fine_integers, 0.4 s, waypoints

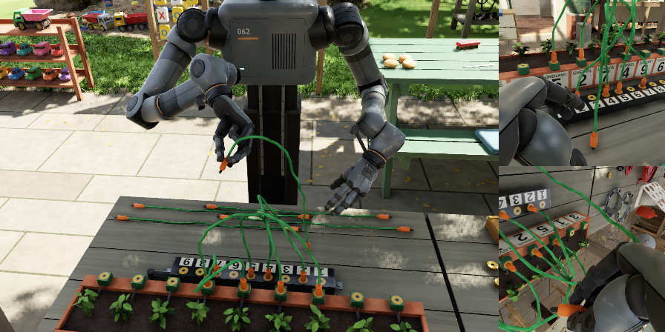R 561 -64 370, 87 -17 -47, -1 93 -37, 5, tips 16 35 124, 24 58 125, 6 54 125, -14 43 56. L 401 196 144, -3 -64 -77, -99 11 -6, 96, tips 17 10 123, 29 -104 124, 6 -105 124, -13 -40 67. Base. Camera 1343 85 879, -82 -10 -56, -10 99 -4
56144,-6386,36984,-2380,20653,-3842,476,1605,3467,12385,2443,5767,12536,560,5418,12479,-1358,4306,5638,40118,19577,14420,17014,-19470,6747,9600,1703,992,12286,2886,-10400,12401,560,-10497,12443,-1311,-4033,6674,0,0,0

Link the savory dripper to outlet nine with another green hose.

56139,-6374,36966,-2377,20658,-3837,0,1902,5430,11738,2345,4578,12109,560,4525,12039,-1347,4305,5615,40264,18776,14117,13896,-25591,5704,6065,1716,-910,12392,2679,-8150,12476,560,-8485,12444,-1332,-4032,6636,11,0,2
